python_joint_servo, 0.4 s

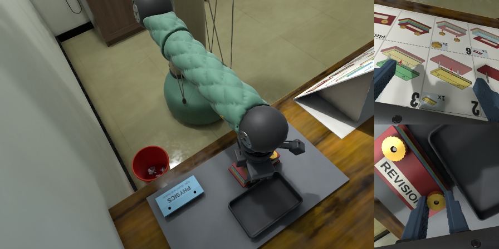R joints 30 10 -4 66 11 -95 109, 879 -342 69, 0 0 -100, 94 -34 0, 24. L joints 47 35 -55 93 55 -97 45, 806 194 246, 0 0 -100, 0 100 0, 110. Torso joints 931. Base. Camera 1019 -542 654, -51 20 -84, 50 86 -10
right.servo_j([0.521, 0.173, -0.074, 1.147, 0.188, -1.652, 1.909])
right.gripper.move(0.024)
left.servo_j([0.817, 0.604, -0.961, 1.622, 0.968, -1.694, 0.788])
left.gripper.move(0.110)
torso.move(0.931)
base.move(0.000, 0.000, 0.000)

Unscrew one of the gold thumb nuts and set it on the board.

right.servo_j([0.544, 0.297, -0.283, 1.147, 0.394, -1.613, 1.124])
right.gripper.move(0.015)
